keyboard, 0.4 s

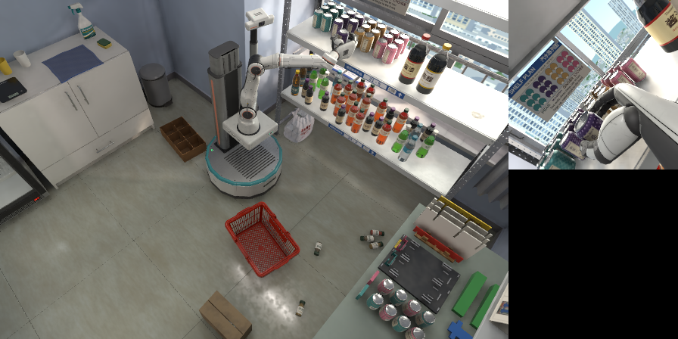R 557 1137 1853, -2 9 100, 100 1 1, 59, tips 21 26 177, 33 106 178, 8 106 178, -15 61 79, -31 60 72. Base. Camera 2333, 0 81 59, 100 -1 0

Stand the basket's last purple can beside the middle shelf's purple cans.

> f11 w25 x15
